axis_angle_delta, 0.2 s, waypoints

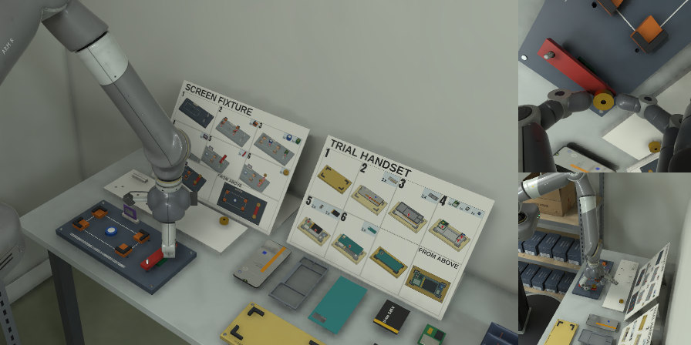R 502 -178 48, 0 -1 -100, 92 40 0, 29, tips 0 -28 158, 30 121 160, 0 25 160, -30 124 157. Base. Camera -378 -623 964, 79 21 -58, 31 -95 8

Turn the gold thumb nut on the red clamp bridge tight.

position: 0.0 0.1 0.0; rotation: 0.00 0.00 1.00 17.0; gripper: 2.9; thumb: 0.0 0.0 0.0; index: 0.0 0.4 -0.4; middle: 0.0 0.0 0.0; ring: 0.0 0.0 0.0
base: 0.0 0.0 0.0
